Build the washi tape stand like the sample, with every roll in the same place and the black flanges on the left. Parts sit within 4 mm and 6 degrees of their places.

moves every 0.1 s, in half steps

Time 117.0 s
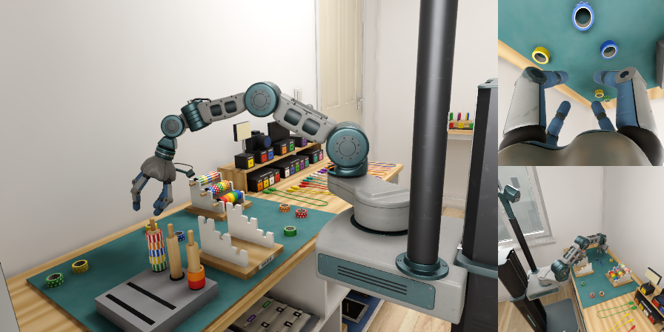C515 R406593502458590488458469415066t500457657i543500658m500542657r457500657e502518497

R450536589500514506500
R451534585500512506500
R460530571498510504500
R471522550500508503500
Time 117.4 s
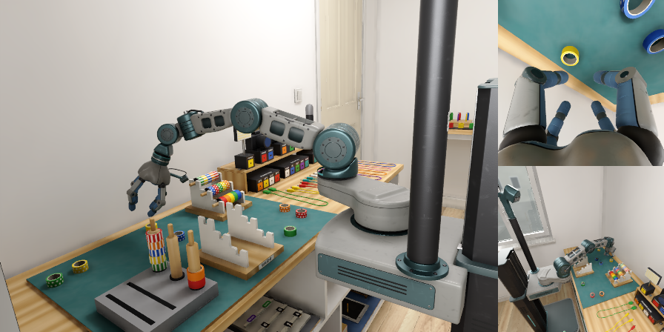C515 R397600520455589491451467419066t500457657i543500658m500542657r457500657e493530504

R482512528
R493504513501502501500
hold
hold
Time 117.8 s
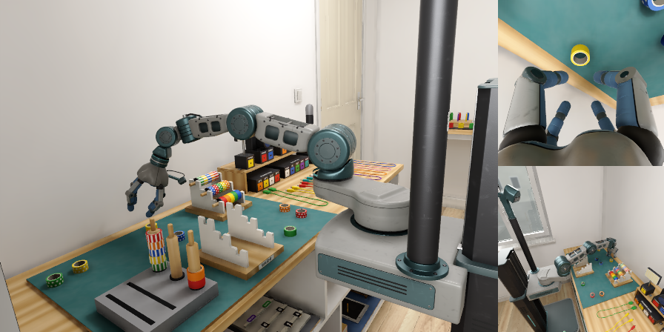C515 R394602524454588492450467420066t500457657i543500658m500542657r457500657e490533505

hold
hold
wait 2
R500516500t500498500i502500500m500503500r498500500
R501534501
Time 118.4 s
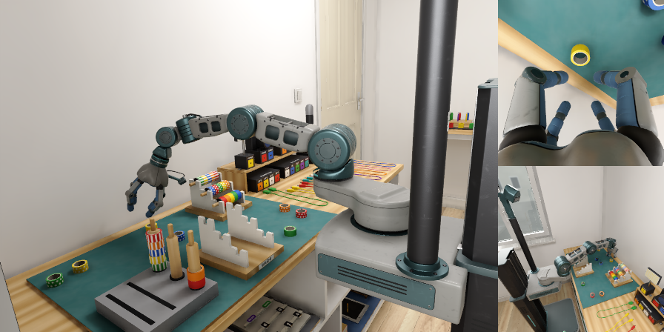C515 R394603524454588492450467420067t500457657i543500658m500542657r457500657e490534505

R501552501
R501558501
R500552500
R500538500
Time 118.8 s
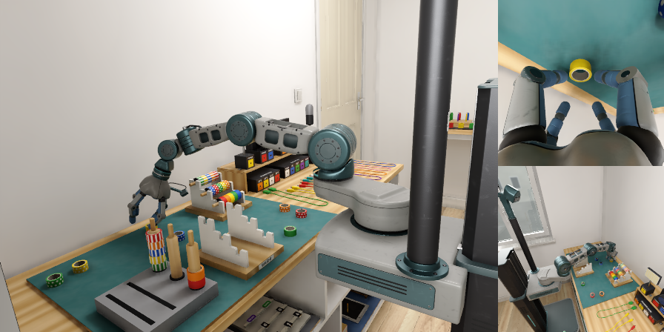C515 R394614524454588492450467420071t500455657i545500658m500545657r456500657e489539506

R500520500
hold
hold
hold
Rt500511500i489500500m500489500r511500500
